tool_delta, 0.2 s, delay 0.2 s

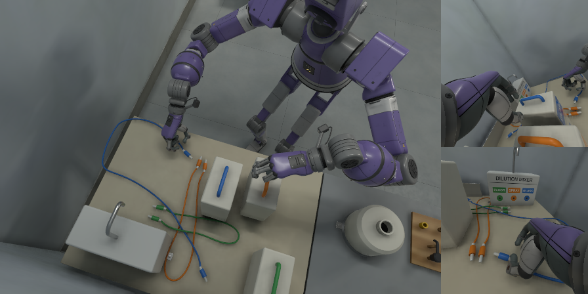R -94 1017 455, 35 88 -32, -68 0 -73, 11, tips 17 28 106, 17 66 107, 6 43 75, -10 40 66. L 162 759 265, -43 90 -5, 88 44 17, 31, tips 15 -24 124, 23 -70 126, 6 -70 125, -10 -40 66. Base. Camera 1840, 5 91 41, 100 -5 0

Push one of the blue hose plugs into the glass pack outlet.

R500500499500500500501t500500500i500500500m500500500r500500500 L521475529491479526499t500500500i500500500m500500500r500500500
